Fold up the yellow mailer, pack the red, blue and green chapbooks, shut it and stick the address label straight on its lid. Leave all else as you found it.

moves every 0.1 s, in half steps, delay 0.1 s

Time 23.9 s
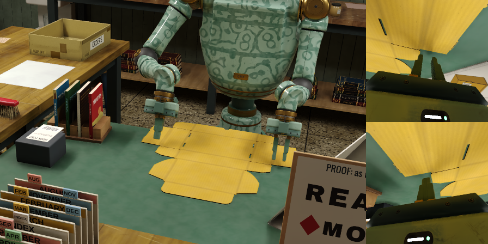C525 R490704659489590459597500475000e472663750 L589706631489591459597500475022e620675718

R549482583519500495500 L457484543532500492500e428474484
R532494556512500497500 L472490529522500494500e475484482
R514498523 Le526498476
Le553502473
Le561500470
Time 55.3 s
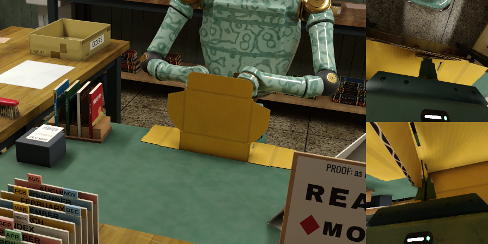C525 R512701661481574435596500472002e478668754 L566708674500600500596500472000e636658689

R499518497507498499500 L493500495500500500514
R498512495510500498500 L486500492500502500540
R497504492512500497500 L481500489500502500532
R497500492511500496500 L479500489500502500521
R499500493 L481498479496502500500
R499500497502500501500 L487498470490502502500
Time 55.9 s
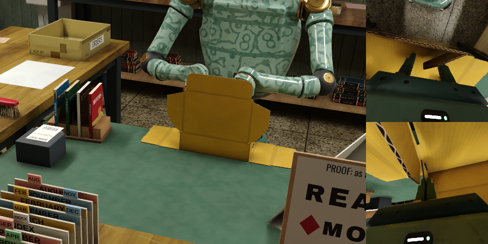C525 R512700660483578440596499473002e478668751 L562708672500600500596500471061e632657688

L505498469480502506500
L523498468470500509494
L534498467467500512500
L536498463467500512486
L537498461465500511500
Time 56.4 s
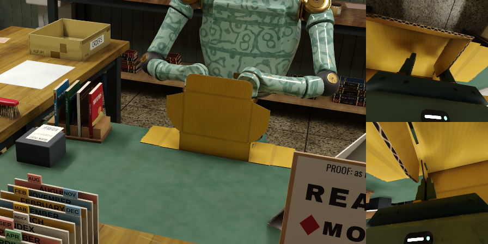C525 R512700660483579441596500472002e478667751 L564708664494598480595500470055e638658690

L536498463465500511492
L525498472465500511500
L513498480467500510500
L501502477477500507500
L494508465485500504500
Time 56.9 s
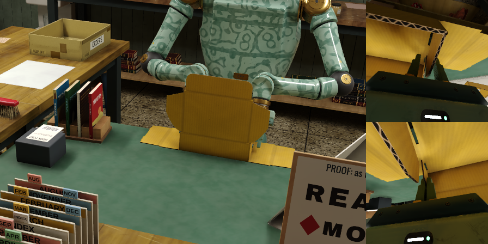C525 R512700660483579441596500472002e478667751 L572707655485586451595500470032e651659694

L490512458
L488514462498500499494
L492518474500500500500
L497520488
hold
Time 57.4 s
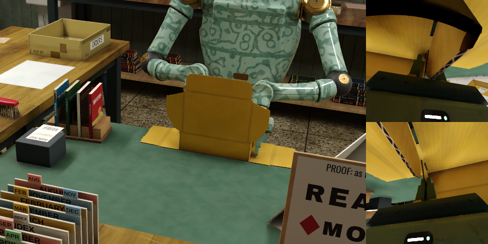C525 R512700660483579441596500473002e478667751 L569711646483582446595500470026e648659693

hold
hold
hold
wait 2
R501502498500500500490 L501512498500500500474
hold
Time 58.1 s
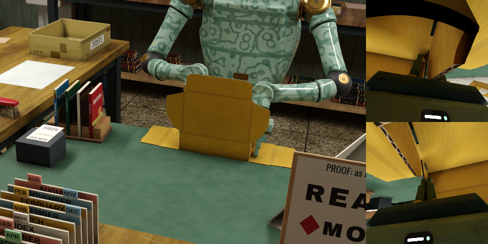C525 R512700660483579441596500472002e478667751 L569711646483582446595500470026e648659693

hold
hold
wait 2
R501502498500500500518
R501500498
R499498497
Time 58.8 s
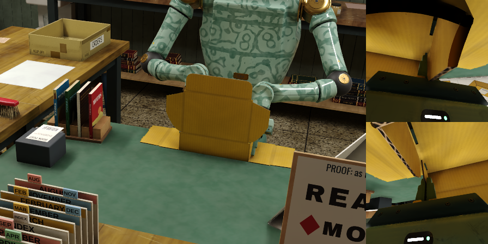C525 R512700660483578440596500472010e479668751 L569711645482582445595500469002e649659693

R498496499505500498500e495494491
R498496499512498497500
R499492497519498495500
R499490497525500493500
R498490499529500493500
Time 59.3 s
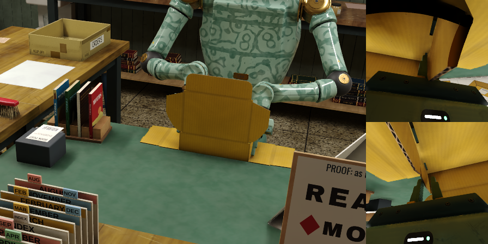C525 R511699660485583447596500473020e479666748 L569711645482582445595500469002e649659693

R500488500532500492500
R497486501533500490500
R497486503533500490500
R495486507531500489500
R490486513528500486495
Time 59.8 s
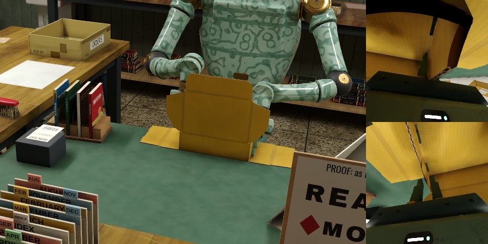C525 R511696661493596473596500473020e483664738 L569711645482582445595500469002e649659693

R475488526520498478500
R463492540512498473494
R456500551507498468500
R452508555504498467493
R448518560504498467500
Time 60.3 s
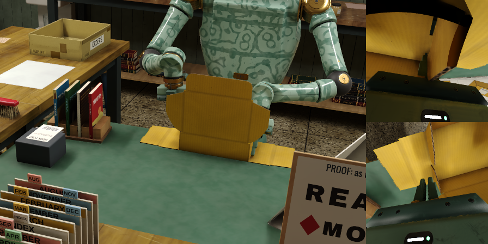C525 R502693671517598489595481474000e473662746 L569711645482582445595500469002e649659693

R446526564503498469500
R443530567499498471500e476512585
R441534566497500477500e487512584
R440538561496500483500e491508575
R444538554497500488500e495504561
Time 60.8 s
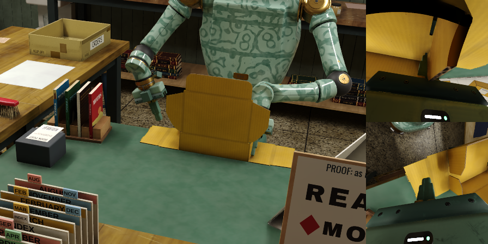C525 R489700687540591489588458476000e468664764 L569711645482582445595500470002e649659693

R456534542500500491500
R470524528500500496500
R485514515
R494506504500500500500
hold
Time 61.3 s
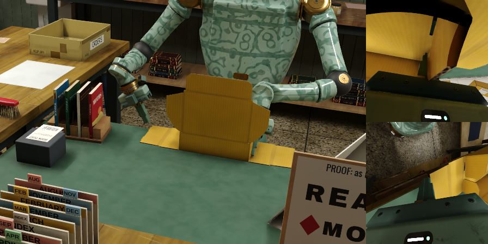C525 R479707697547587487584451477000e467665775 L569711645482582445595500470002e649659693

R501500498
hold
hold
hold
R503498499
hold
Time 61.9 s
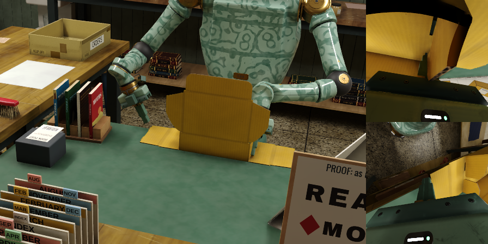C525 R479707697547587487584451477000e467665775 L569711645482582445595500470002e649659693

R500500500
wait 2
R503522497501500498500
R509542495499498497500
R518548493499498497500
R527538492e534522493
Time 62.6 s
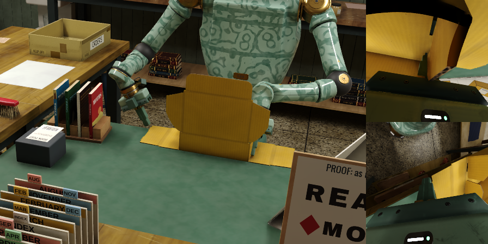C525 R480713696548587487584450477000e471667774 L569711645482582445595500470002e649659693

R522506494
R515472496
R511454496
R513450490
R518446479
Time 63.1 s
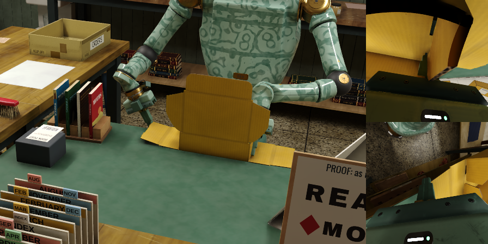C525 R484711695548587487584450477000e471667774 L569711645482582445595500470002e649659693

R524440469e484486471
R531442459e492490459
R538448453501500498522
R543456457
R546462465498502499540
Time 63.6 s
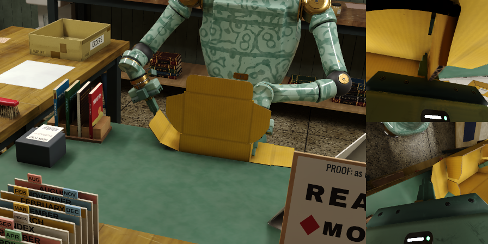C525 R491695686548587488584451477020e466663763 L570711645483582445596500471002e648659693

R551478474498502499528
R547492481499500497527e520510480
R548504484495502496500e533522490
R554510482491506496500e544530500
R554516480484510497500
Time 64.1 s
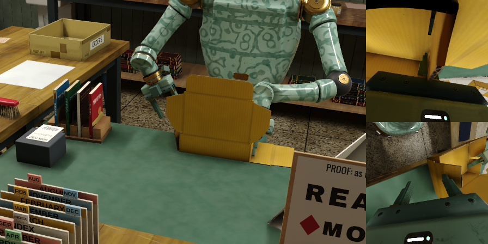C525 R503691681549586486583449478073e470665759 L570711645483582445596500471002e648659693

R550516480478512501481
R544512475477516507500
R537508470478516516484
R528508471480514522500
R516510474484514528496e549518504
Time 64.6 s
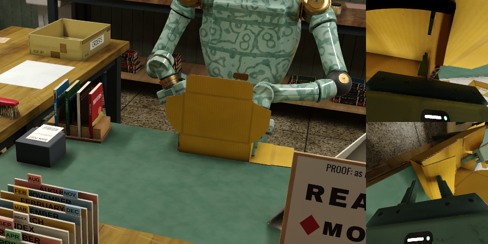C525 R515694676543583465583448478048e484673762 L569711645483582445596500471002e648659693

R504514480486510531500
R499516482489508535497
R496522485491506535500
R496526485494506534500
R495532487496504535500
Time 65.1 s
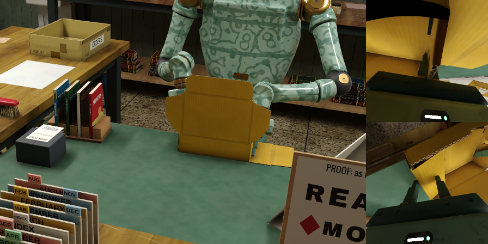C525 R517697671515586452592470475042e493676763 L569711645483582445596500471002e648659693

R494536489497502536500
R493542490501500533500
R494542493504500526497
R495536498504500517500
R496528500
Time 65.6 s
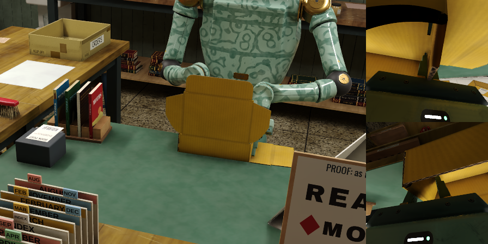C525 R516706668489586450597497474042e497677761 L569711645483582445596500471002e648659693

R496516500
R498506499 L500512504
hold
hold
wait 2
R493500501500500500490
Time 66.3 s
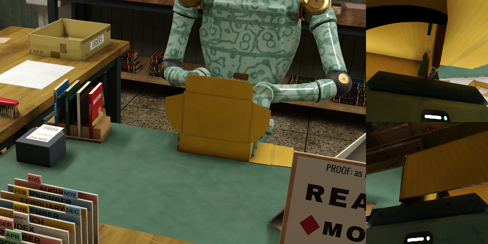C525 R516709668487586451597500474039e497677761 L569711645483582445596500470002e648659693

R488496501500500500490
R486494503500500500482
R484498502499500502490
R487502501498500504490
R489500500500502504490
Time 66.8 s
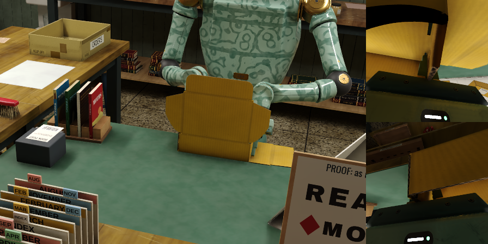C525 R514709668488586451597498474022e495677762 L569711645483582445595500470002e648659693

R491500500500502504480
hold
hold
hold
R499508497499506502497
R499516497
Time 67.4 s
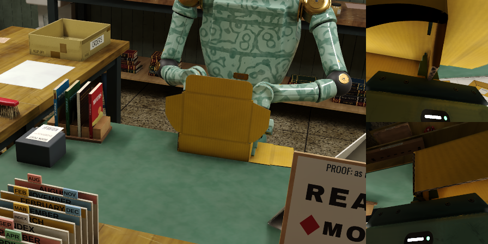C525 R513708669488586451597499476009e494677762 L569711645483582445595500470002e648659693

R497524497
R497530497499506502509
R497532497
R497526497501504503509
hold
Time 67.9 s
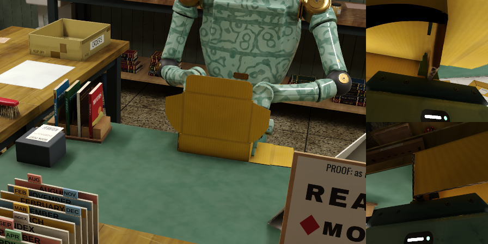C525 R513709669488586451597499475010e494677762 L569711645483582445595500470002e648659693

hold
R499516497499498502490 L500508504
R499508497499496502500 L500506504503500499516
R499506497500496504500 L500502504
L503498503503500497507
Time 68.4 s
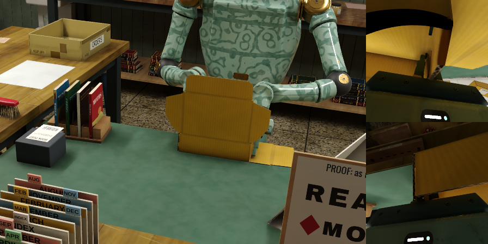C525 R513709669489586451597499477009e494677762 L569711646482582445595500470018e648659693

R498506499499500502500 L504490511506496496500
R498506499 L502480520511492496500
L502468531519490495500
R498506499 L503458534528490495500
L506450527533494499500e492482479
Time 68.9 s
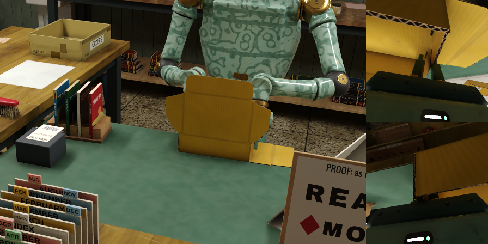C525 R513709668489586451597499477009e494676762 L570704651489589457597500476020e646659692

L509448519536498503497
L515462515534502506500
L521478516534504513500
L542492514532504516491
L562502512529504519483
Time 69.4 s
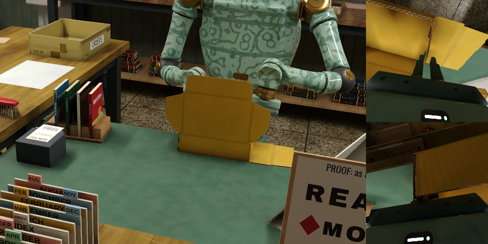C525 R513709668489586451597499477009e494676762 L574696656482597483596514477006e649654689

L580508511525504522500
L591512511523504523500
L594520515521506522500
L593530517517504521500
L589538517512504518500e566490559
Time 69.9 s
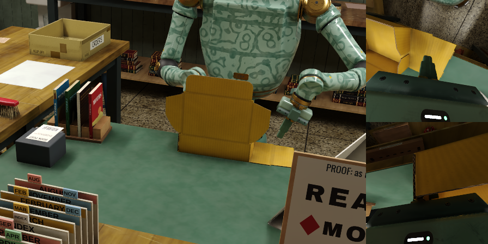C525 R513709668489586451597499477009e494676762 L597699659463593505590537479000e673650698

L582544516509502515500
L563540515506502511500
L542528509
L522516505501502503500
hold
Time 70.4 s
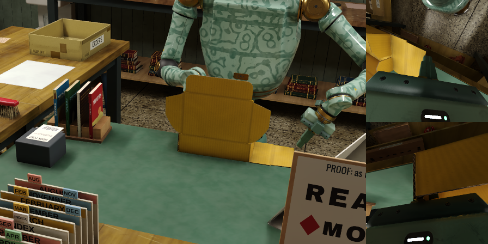C525 R513709668489586451597499477009e494677762 L614708663453588511585548480000e685647710

hold
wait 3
L499498502
hold
L499500502
hold
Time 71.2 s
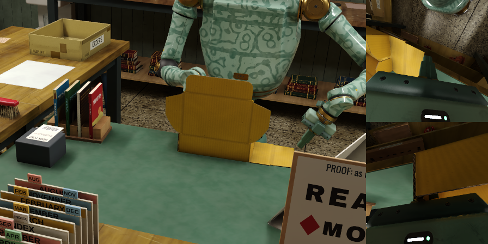C525 R513709668489586451597499477009e494677762 L614709663453587511585548480000e686647711

hold
L496520500501498503500
L489540500
L480548502
L472538505
L476506505
